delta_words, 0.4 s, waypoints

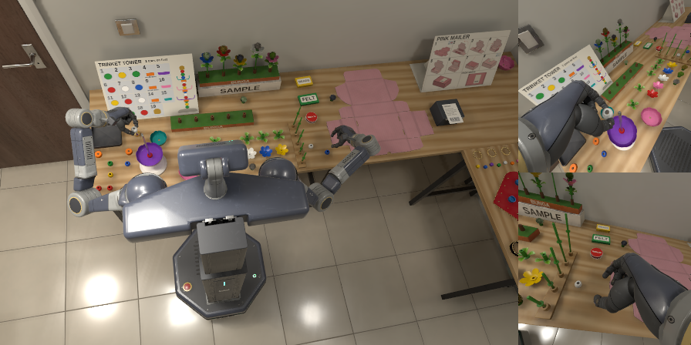R 473 1553 861, -42 91 2, 4 0 100, 25, tips 15 19 124, 15 74 125, 6 43 74, -10 40 66, -21 39 60. L -375 1370 776, 39 91 -14, -34 0 -94, 10, tips 16 -28 124, 15 -62 125, 7 -43 68, -10 -42 60, -21 -41 54. Base. Camera 1685, 8 91 40, 100 -8 0

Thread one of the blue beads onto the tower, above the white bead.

R right 24 down 77 near 2 cw 2 open 1t500500500i500500500m500500500r500500500l500500500 L right 3 near 1 tipaway 0 close 10t500495499i500504499m500500500r500500500l500500500
